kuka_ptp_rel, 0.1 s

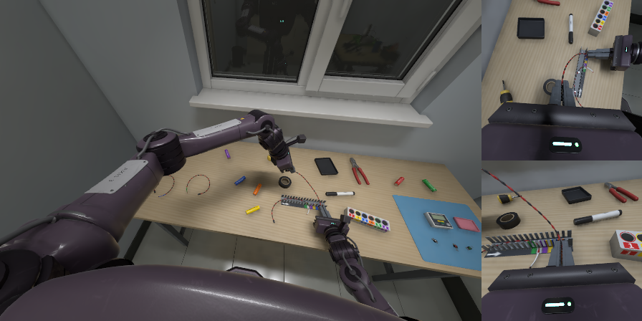R joints -28 35 -15 102 16 -10 -149, 470 -300 22, 90 1 -44, 1 -100 0, 3. L joints 72 7 -81 64 -58 -2 -123, 560 -138 165, 8 -55 -83, -99 -14 -1, 3. Torso joints 804. Camera 131 9 710, 63 11 -77, 16 -99 0

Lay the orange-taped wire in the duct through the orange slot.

R: PTP_REL {A1 0.01, A2 0.02, A3 0.03, A4 -0.05, A5 -0.05, A6 0.04, A7 0.06}
R: GRIP(3.6)
L: PTP_REL {A1 -2.18, A2 3.32, A3 -0.04, A4 3.81, A5 1.52, A6 -0.15, A7 -0.74}
L: GRIP(3.9)
